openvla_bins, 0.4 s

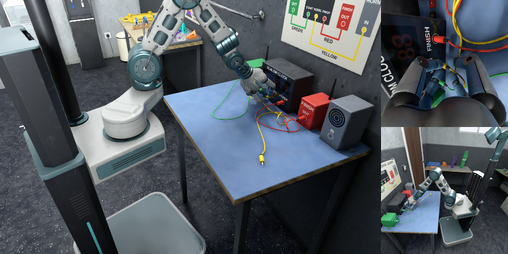R 323 -140 1138, 64 44 62, -74 14 66, 23, tips 0 -16 157, 25 0 158, 0 26 158, -17 0 158. Base. Camera 614, -4 -81 -58

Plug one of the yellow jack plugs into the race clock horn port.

118 133 127 119 116 146 37 128 128 128 128 128 128 128 128 128 128 128 128 128 128 128
